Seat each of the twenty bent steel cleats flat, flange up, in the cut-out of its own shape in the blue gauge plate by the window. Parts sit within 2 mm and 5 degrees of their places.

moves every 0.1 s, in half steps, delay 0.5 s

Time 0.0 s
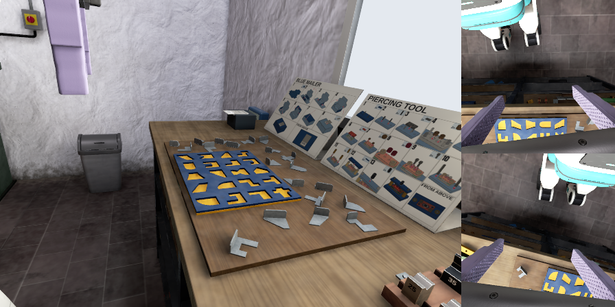C521 R454511329500600500454500589128e446462257 L419514400500600499454501589128e355462436

hold
B501500504
B505500514
B510500528
B515501541
R501500504 B519501553
L499500502 B522501562
B524501568
B525502571
B525502571
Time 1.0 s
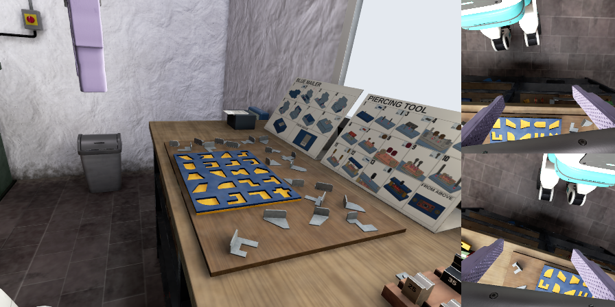C521 R457511338500600500447500585128e454462266 L417514406500600499447500585128e350462437

L498500501 B524502569
B522501564
B520501556
B516501546
B512500534
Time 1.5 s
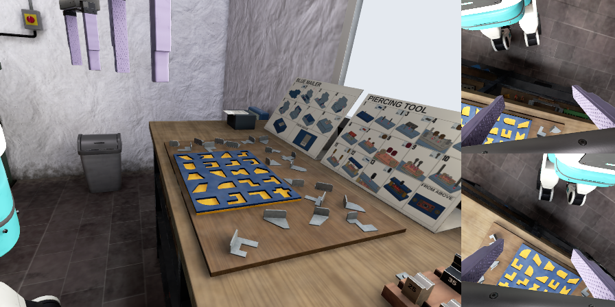C521 R462511371500600500427500568128e478462300 L405514426500600499427501568128e332462439

R499500498 B507500521
L501500498 B504500508
R501500498 L502500499 B510500501
L502500499 B525500500
B540500501
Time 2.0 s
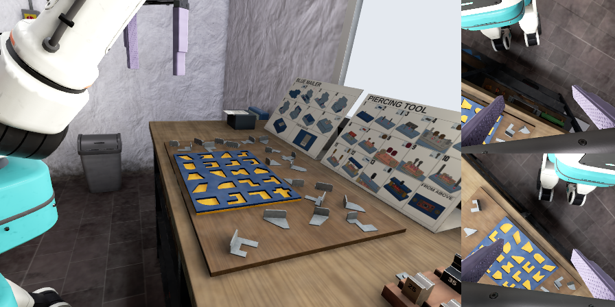C521 R459511396500600500414500552128e489462330 L393515438500600499415501552128e319462436

L504504507 B550500501
B552500502
B547500502
B537500502
B522500501
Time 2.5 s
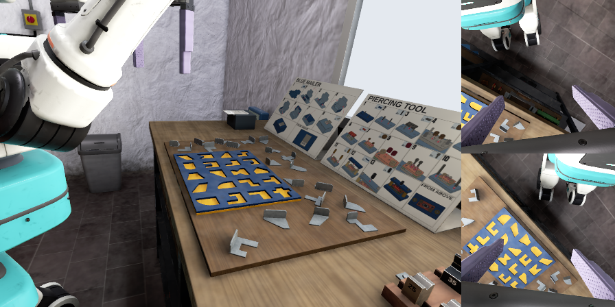C521 R464511406500600500414500550128e495462340 L397514447500600500414501551128e323462444

hold
hold
R500502500500502500460 L493508498500498500500 B500500500
R507512511500506500460 L486528508500496500500
R516532531500518500460 L465564524500488500500
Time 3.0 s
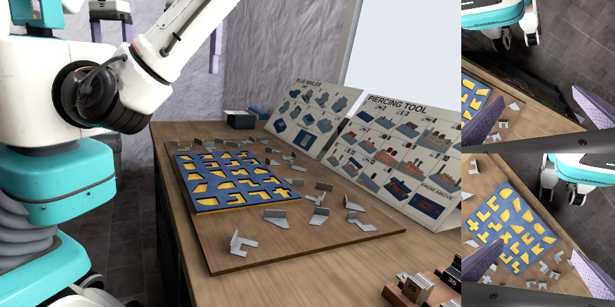C521 R475511427500600500413500550128e507462361 L408515468500600499413501550128e334462464

R523548541500528500460 L441592528500480500500e434542515
R529564556500538500460 L418604536500476500500e416566520
R539578568500544500460e517526549 L410600542502472499500e409586522
R540584574500548500460 L416570541502472499500
R540584572502548499460 L432536532501478502500
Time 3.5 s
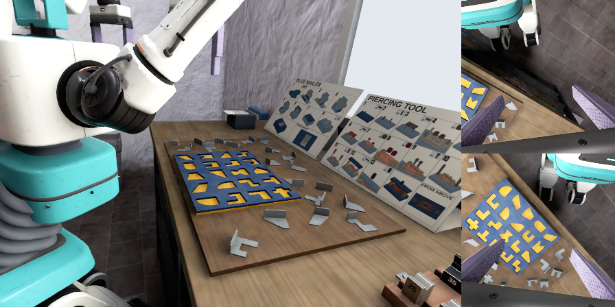C521 R477514429500600500417500556102e507463363 L404522469500600499411500546128e329466466

R541584570501548498462 L458512519501486502500
R542584572501548498500e507540560 L480502509
R542584574502548499500 L491500504501498502500
R542582574502548499500
R540582574502548499500e502558564
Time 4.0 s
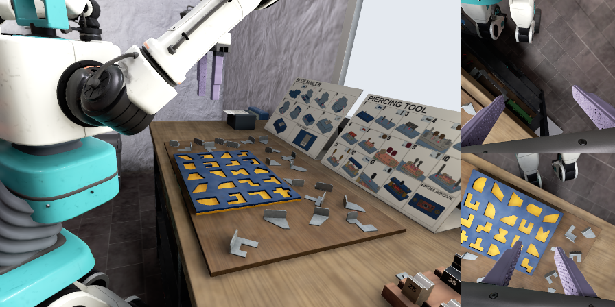C521 R487535448499600499447500585044e510469377 L382544479501600500403501524128e308485469

R540580574504548499500
R539570570504546499500
R535554563501542498500
R527540549501532498500e486548543
R517526533502520499500
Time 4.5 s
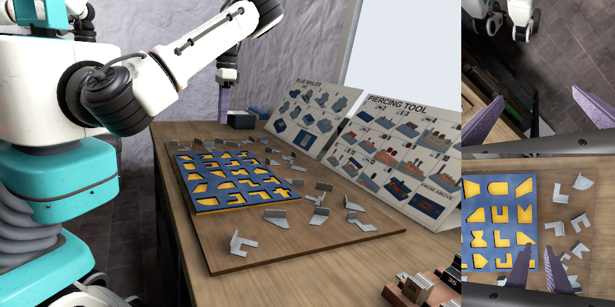C521 R498559468499600499491501600024e511482395 L379544480500600500402500520128e306487468

R508516516502510499500 L502498499
R503512505
hold
hold
hold
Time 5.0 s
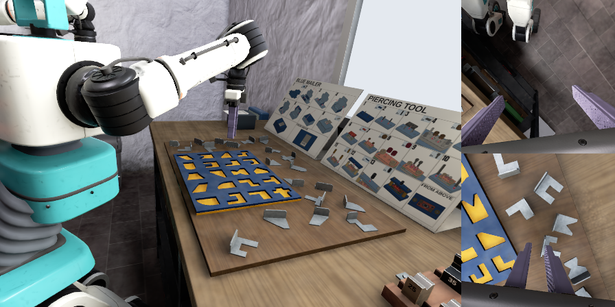C521 R506573482500600499525501597024e507496408 L379544481500600500402500521128e306487468

R501512502
R501524504500502500500
R501526504
R501522502
R500512500
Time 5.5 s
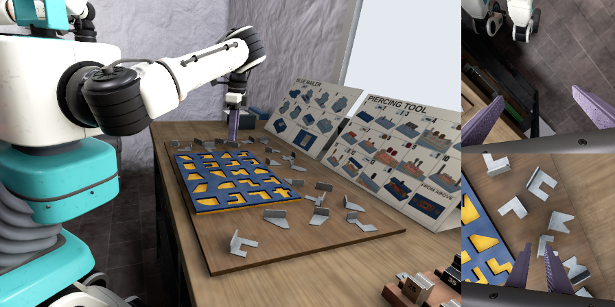C521 R507575483500600500526500597024e507496409 L379544480500600500402500521128e306487469

hold
hold
R500500500500500500476
hold
hold
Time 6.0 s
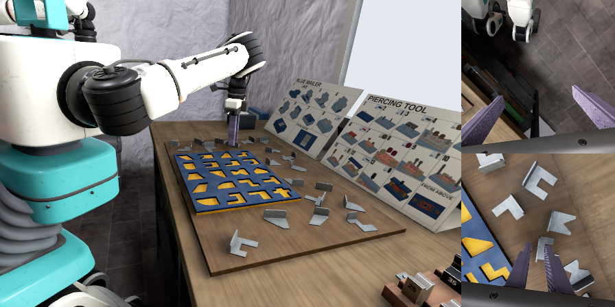C521 R507581484500600500527500596024e507499410 L379544480500600500402500521128e306487469

hold
hold
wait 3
R500490500
R500480500
R500462500
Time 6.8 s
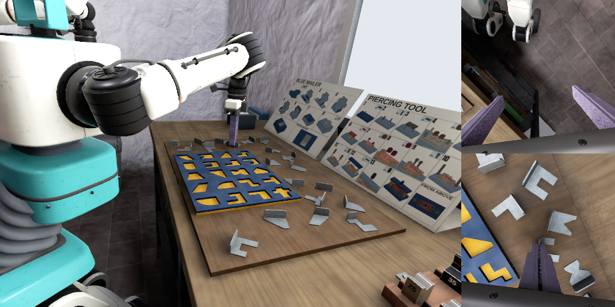C521 R507581484500600500527500596001e507499410 L379544480500600500402500521128e306487469

R501452498500496500500
R506460490500482500500
R511480480500466500500
R520492466500442500500e528488466 L500500500
R527498454500420500500e537490453
R531500444500406500500e542498448
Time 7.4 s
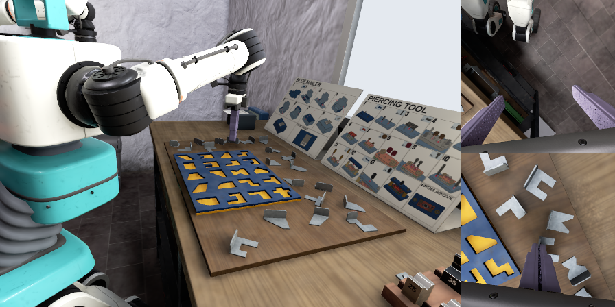C521 R507573483500600500526500597001e507497409 L379544481500600500402500521128e306487469

R532500442498398501500e541504444
R532500442498396501500e539506442
R532500440498396501500e536508441
R534500439498398501500e532510440
R534500441500398500500e530514440
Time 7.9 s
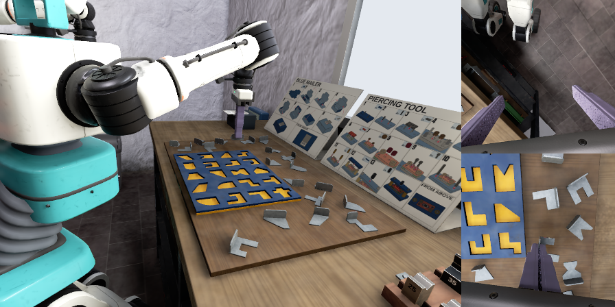C521 R513570473500600500465500594001e515494398 L379544480500600500402500521128e306487469

R531498446500402500500e525512444
R528500449498410501500e518510452
R521504461498432501500
R512508476498456501500
R507510488500476500500
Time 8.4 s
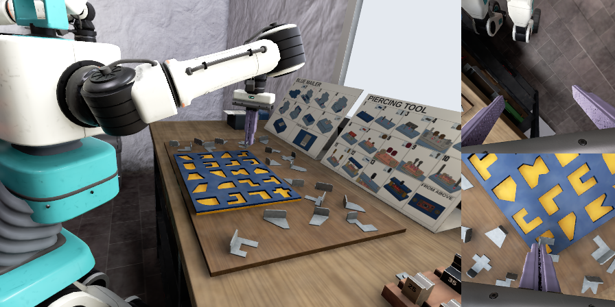C521 R522570457500600501402500521001e525497381 L379544481500600500402500521128e306487469

R503510495
hold
hold
hold
R500500500
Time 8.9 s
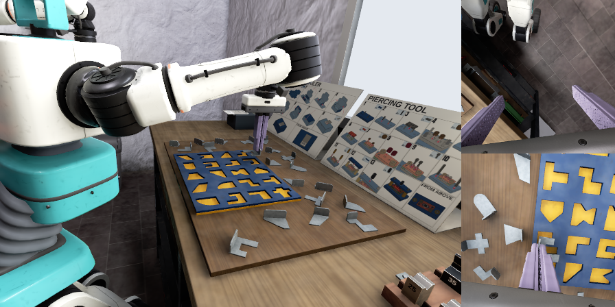C521 R528572447499600500406500466001e529500372 L379544481500600500402500521128e306487469

hold
R500506500
R500514500
R500520500
R500522500
R500518500
R500514500
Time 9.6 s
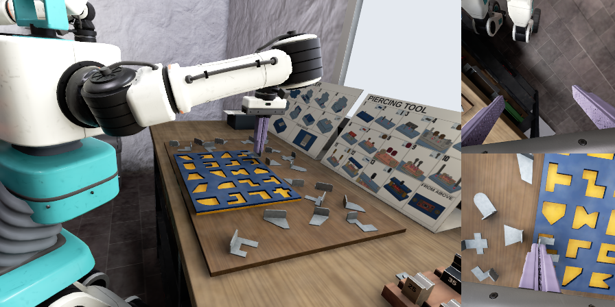C521 R528573447500600500406500466001e529500372 L379544480500600500402500521128e306487469

R500510500
R500508500
hold
hold
R500500500500498500523
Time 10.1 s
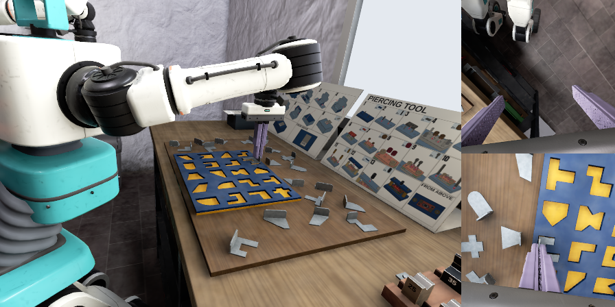C521 R528578447499600500406500466001e530502372 L379544481500600500402500521128e306487469

hold
hold
hold
hold
hold
hold
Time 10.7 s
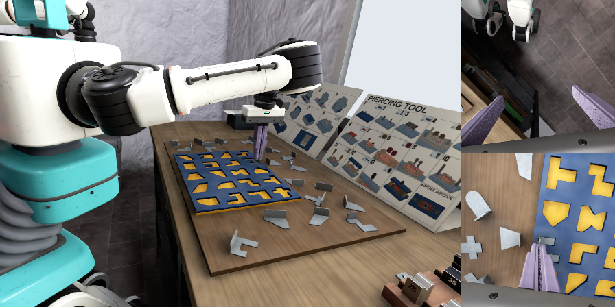C521 R528579447500600500406500465001e530503372 L379544480500600500402500521128e306487469

hold
R500490500
R502480499
R504470501e496484501
R510468499500496500500
R525478500499488498500
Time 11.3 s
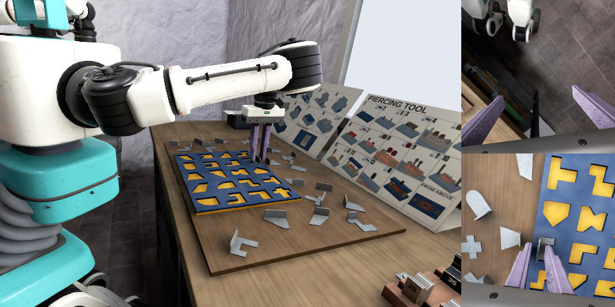C521 R528579447500600500406500465024e530503372 L379544480500600500402500521128e306487469

R537494501500484500500
R537504501500486500500
R529512501498488501500
R517512502
R506512500499498498500
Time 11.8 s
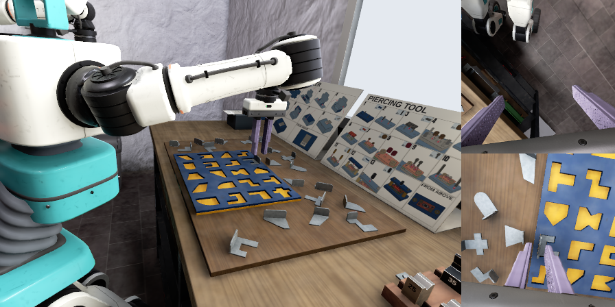C521 R529573447500600500407500463024e529500372 L379544481500600500402500521128e306487469

hold
hold
hold
R500510500
R500520500
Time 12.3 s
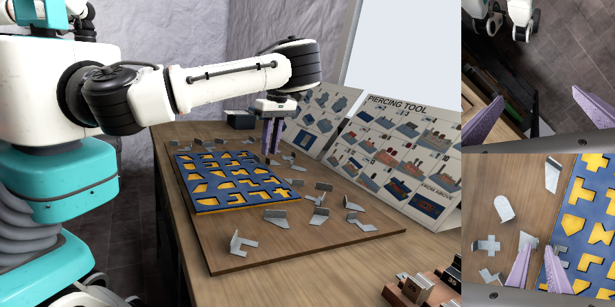C521 R537574448499600500412499453024e529502373 L379544481500600500402500521128e306487469

R501522502
R501516502
R500510500
hold
hold
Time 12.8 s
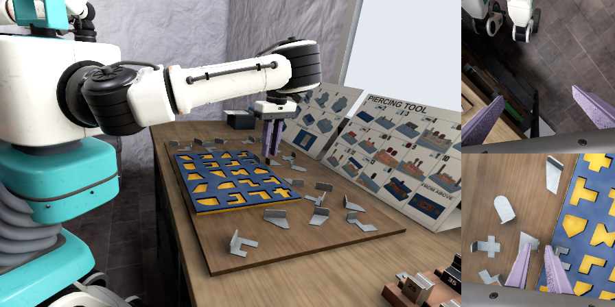C521 R537577447500600500412500453024e530503373 L379544480500600500402500521128e306487469

hold
R500500500500500500476
hold
hold
hold
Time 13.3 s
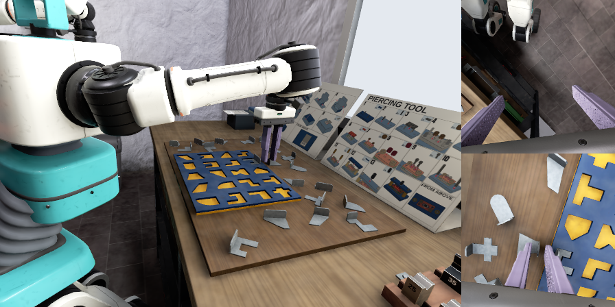C521 R537580448500600500412500453024e530504373 L379544480500600500402500521128e306487469

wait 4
R500490500
R498480501
R498464501e495480497
R495452497500502500500
R481460491500516500500
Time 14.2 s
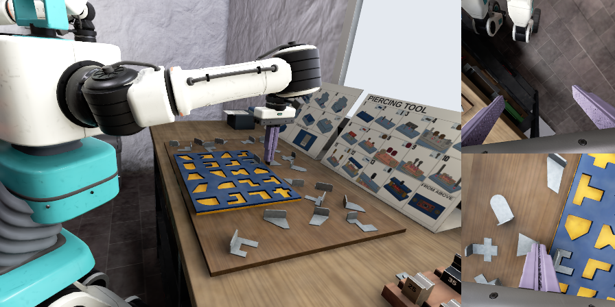C521 R537580448500600500412500453001e530504373 L379544480500600500402500521128e306487469

R461480479500532500500
R435494463500556500500
R411498451501578502500e503486456
R397498446501586502500e500480459
R394500443499588502500
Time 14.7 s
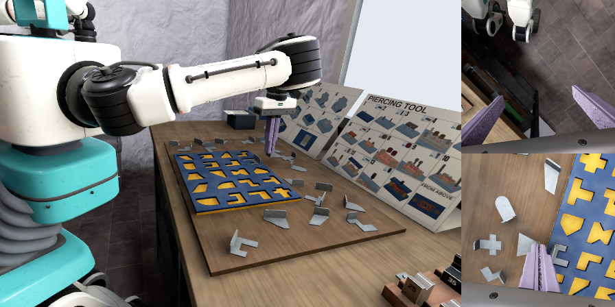C521 R535570447500600500409500458001e529500372 L379544481500600500402500521128e306487469

R394502443499590502500
R394502443499592502500
R394500443499590502500e491476490
R395500445499588502500
R413502452499574502500
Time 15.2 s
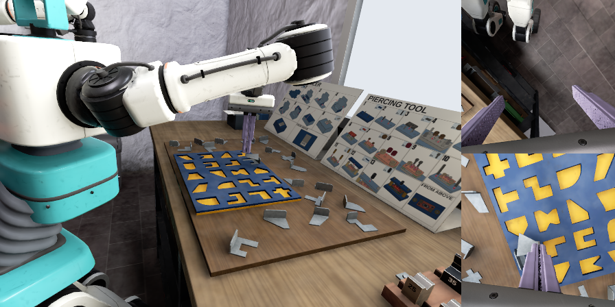C521 R511569434500600500403500526001e530496361 L379544480500600500402500521128e306487469

R439506466499552502500
R464510482499530502500
R484510494
R496508499
hold
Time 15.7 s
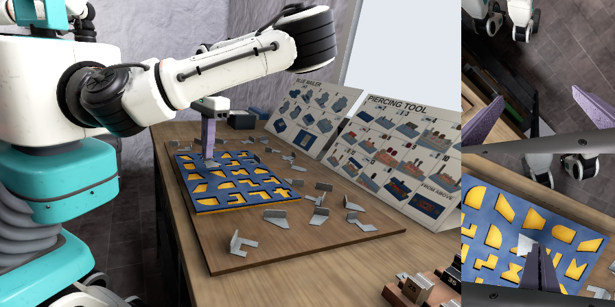C521 R483570419500600500453500588001e527491359 L379544480500600500402500521128e306487469

hold
R500500500
R500506500500502500500
R500514500
R499520498
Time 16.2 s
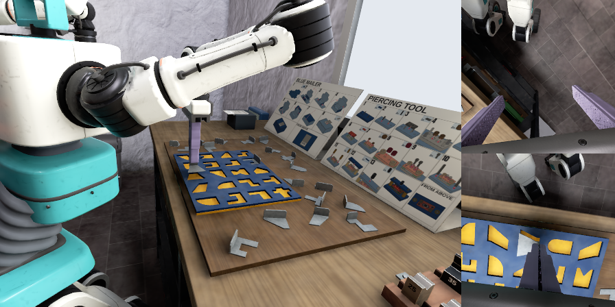C521 R479572416500600500465500594001e527490361 L379544480500600500402500521128e306487469

R499522498
R500518500
R500514500
R500510500
R500506500e499494502
hold
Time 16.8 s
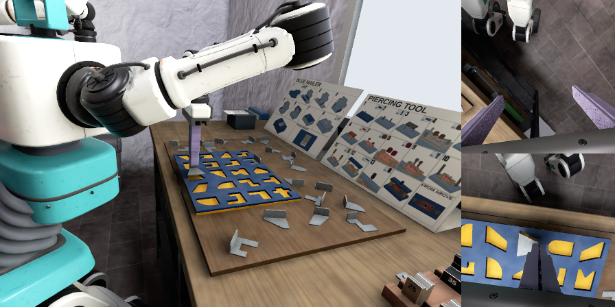C521 R479575416500600500466500594001e528491362 L379544481500600500402500521128e306487469

hold
hold
hold
R500500500500500500523
hold
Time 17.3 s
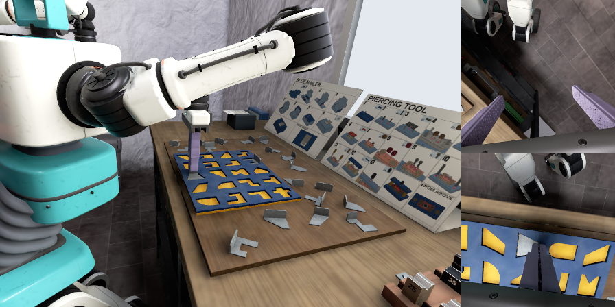C521 R479578416500600500466500594001e528491363 L379544481500600500402500521128e306487469

hold
hold
hold
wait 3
R500492500
R501480502
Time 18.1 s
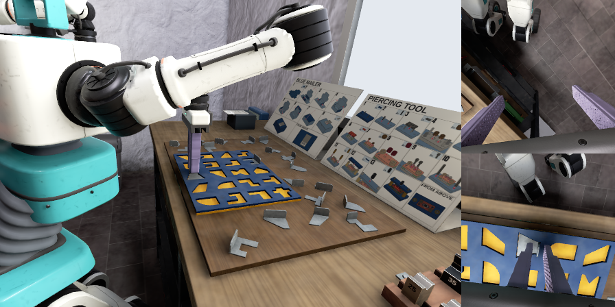C521 R479578416500600500466500594024e528491363 L379544480500600500402500521128e306487469

R500472506500502500500
R504472515500504500500
R508484539500510500500
R512496563500518500500
R518500586500524500500
R523500604502528499500e476488573
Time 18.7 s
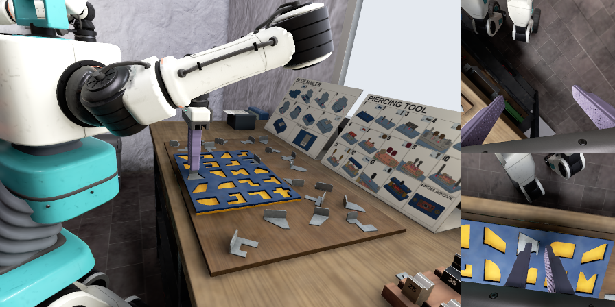C521 R479574417500600500466500594024e527490362 L379544480500600500402500521128e306487469

R523500610502530499500
R523500610502530499500
R525500611502530499500
R525500611502530499500e461508580
R523500612501530498500e455510580
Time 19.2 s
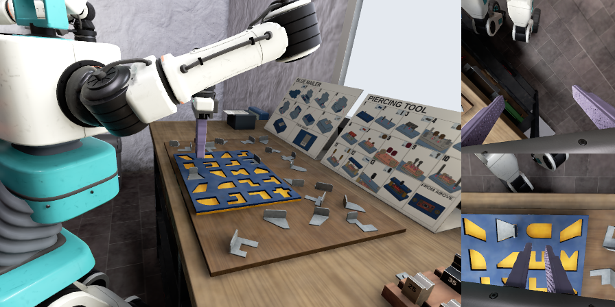C521 R483572436499600500484500599024e523487375 L379544480500600500402500521128e306487469

R523500612501530498500e450520579
R524500607502530499500e447528576
R521502598502526499500
R515506573504518499500
R510510547503512497500
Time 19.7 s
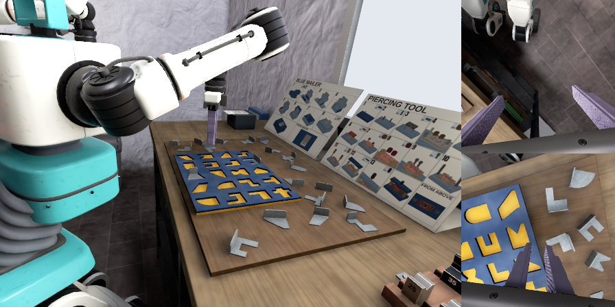C521 R489572467500600499513501599024e513489398 L379544481500600500402500521128e306487469

R509512525501508498500
R504512509
R501508502
R500502500
hold
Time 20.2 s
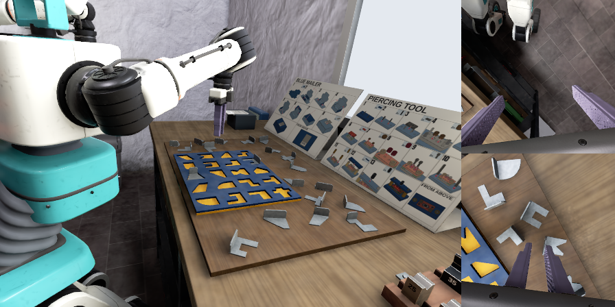C521 R494573489500600500534501594024e500498415 L379544481500600500402500521128e306487469

hold
R500510500
R500522500
R500526500
R500522500
R500512500
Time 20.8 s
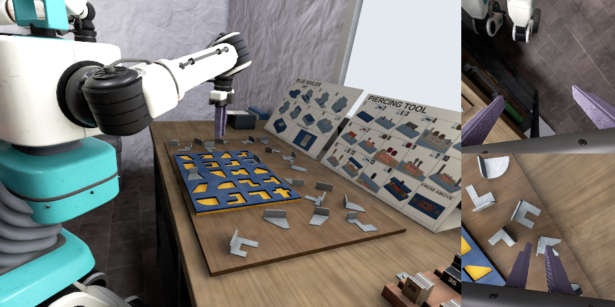C521 R494575491500600500535500594024e500499416 L379544481500600500402500521128e306487469

hold
hold
hold
R500500500500500500476
hold
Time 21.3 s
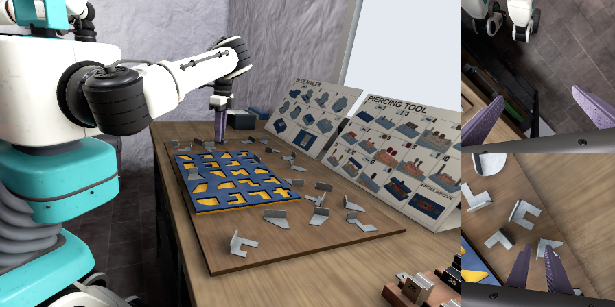C521 R494580490500600500535500594024e500502417 L379544481500600500402500521128e306487469

hold
hold
hold
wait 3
R500492500
R500480500
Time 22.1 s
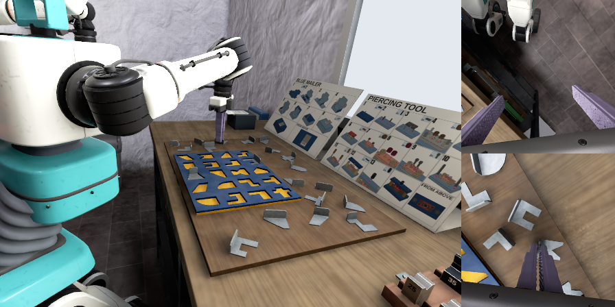C521 R494580491500600500535500594002e500502417 L379544480500600500402500521128e306487469

R500462500
R499452498500496500500e494472493
R499462490500482500500
R496480478500464500500
R497492464500440500500
R495498450500416500500
R493500442500402500500e544488453
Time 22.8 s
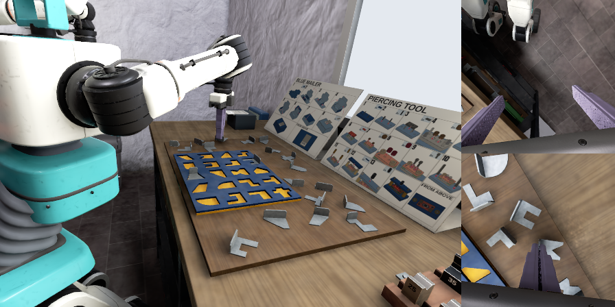C521 R494575491500600500535500594001e500498416 L379544481500600500402500521128e306487469

R494500437498396501500e541492452
R493500436498392501500e539498453
R494500437498392501500e537500451
R492498438498394501500e535506454
R492500438498394501500e533508454
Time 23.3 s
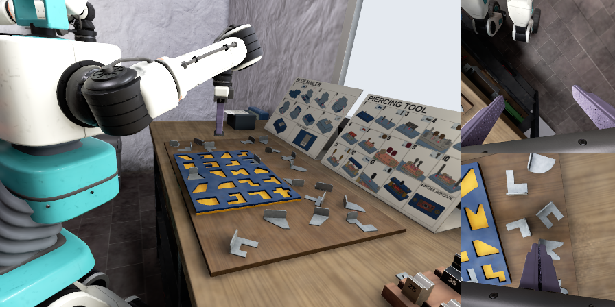C521 R493570481500600501480499598001e509494406 L379544480500600500402500521128e306487469

R493502440498398501500e528508457
R494500444498408501500e523506461
R495504458500430500500
R497508474500454500500
R499510488498476501500
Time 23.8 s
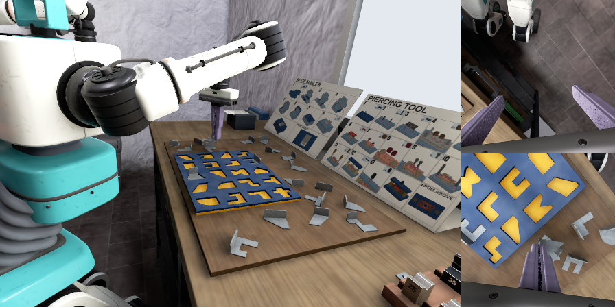C521 R491570464500600501406500533001e519495392 L379544481500600500402500521128e306487469

R499508496498492501500
R499506498
hold
hold
hold
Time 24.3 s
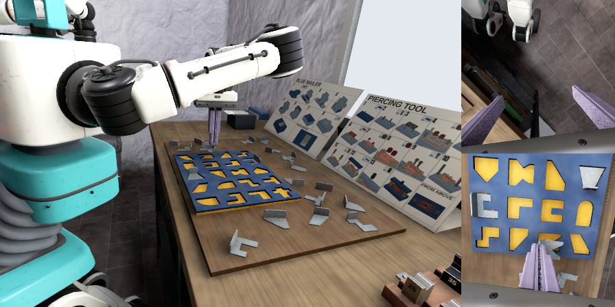C521 R490572452500600501406500467001e524497385 L379544480500600500402500521128e306487469

R501506502
R501514502
R500518500
R499520498
R499520498
R500516500
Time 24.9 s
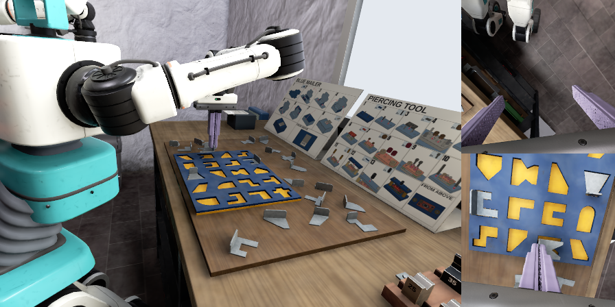C521 R490573452500600500406500466001e524498385 L379544481500600500402500521128e306487469

R500510500
R500506500
hold
hold
R500500500500500500523
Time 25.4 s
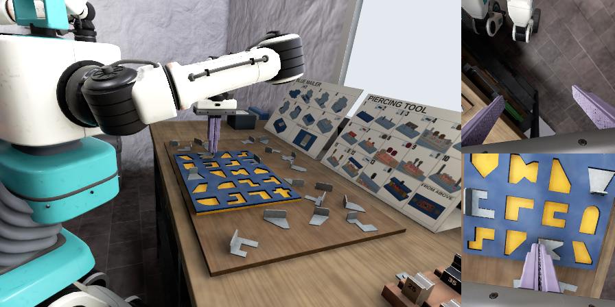C521 R490578452500600500406500466001e525500386 L379544480500600500402500521128e306487469

hold
hold
hold
hold
hold
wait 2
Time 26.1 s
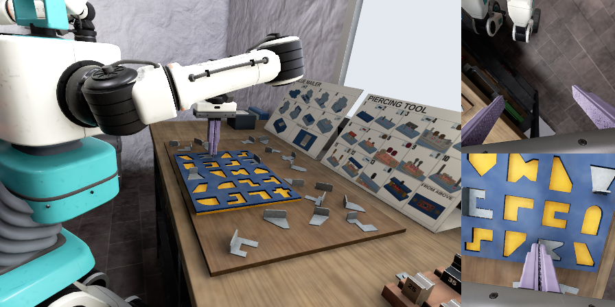C521 R490579452500600500406500466005e525500386 L379544480500600500402500521128e306487469

R500492500
R501480502
R495470505
R487468512500502500500
R466478529500506500500e476480535
R446492545500512500500e463482557
R432498557500514500500e452488570
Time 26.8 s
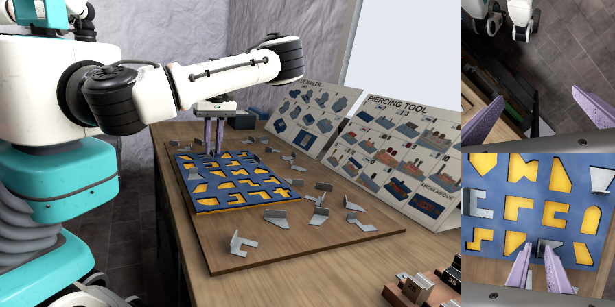C521 R490577452500600500406500466024e524500386 L379544481500600500402500521128e306487469

R429500562500514500500
R441506553500512500500
R460512535500508500500
R480514518502504499500
R493512506
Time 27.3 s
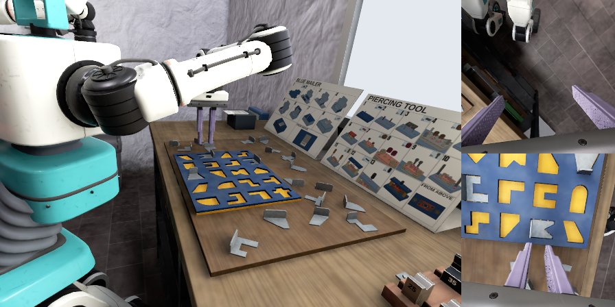C521 R479572461500600500404500473024e517496397 L379544481500600500402500521128e306487469

hold
R502502499
hold
hold
R500512500
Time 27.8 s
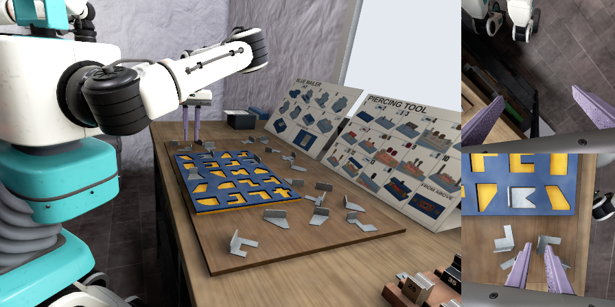C521 R469575470500600500402500480024e509497407 L379544481500600500402500521128e306487469

R500522500
R500526500
R500522500
R500512500
hold
